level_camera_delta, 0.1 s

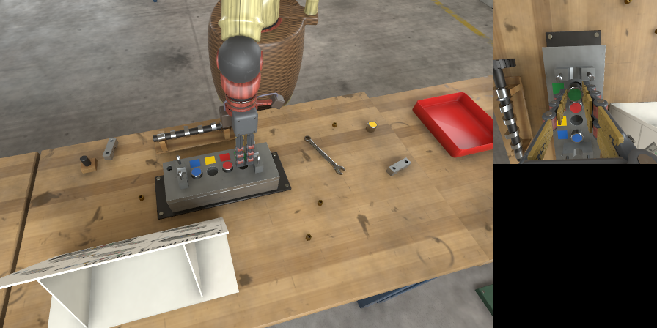R -13 583 447, 0 100 -1, 25 -1 -97, 28. Base. Camera 705, -1 82 58, 100 1 0

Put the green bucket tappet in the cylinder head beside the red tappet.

R500503500500500500487 B500500500
